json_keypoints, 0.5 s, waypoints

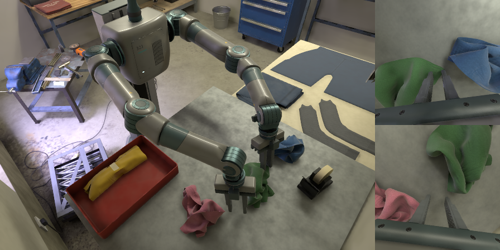R 869 -242 30, 19 0 -98, 83 53 17, 41. L 841 -5 16, 21 -8 -97, 25 97 -2, 24. Base. Camera 1033 -603 887, -51 45 -73, 71 71 -5
{"right": {"points": [845.7, -242.4, 147.8, 843.4, -258.0, 25.0, 894.2, -225.9, 35.1]}, "left": {"points": [815.2, 4.2, 133.0, 846.4, 16.3, 15.7, 835.3, -26.1, 16.6]}, "base": [0.0, 0.0, 0.000]}

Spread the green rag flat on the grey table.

{"right": {"points": [846.2, -242.1, 147.4, 843.5, -257.5, 24.6, 894.6, -225.9, 34.7]}, "left": {"points": [812.8, -7.1, 131.7, 844.7, 9.9, 14.4, 831.8, -40.5, 15.1]}, "base": [-0.1, 0.0, 0.000]}
